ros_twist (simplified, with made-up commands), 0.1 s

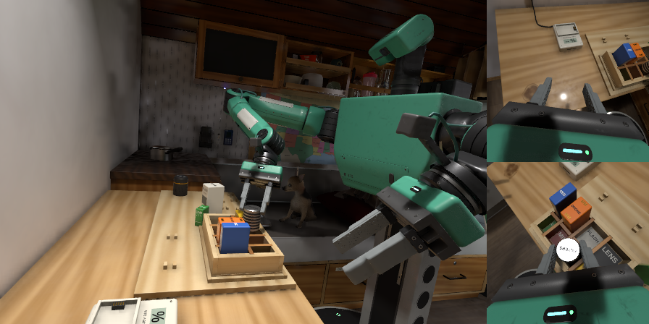R 521 -25 884, 42 46 -78, 75 -67 0, 44. L 573 326 948, 57 -41 -71, -58 -82 1, 60. Camera 833 534 1096, -43 -89 -15, -90 42 10

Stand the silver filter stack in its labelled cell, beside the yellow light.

right_twist: {linear: {x: 0.002, y: 0.001, z: -0.115}, angular: {x: 0.00, y: 0.00, z: 0.00}}
right_gripper: {position: 0.033}
left_twist: {linear: {x: 0.000, y: 0.000, z: 0.000}, angular: {x: 0.00, y: 0.00, z: 0.00}}
left_gripper: {position: 0.060}
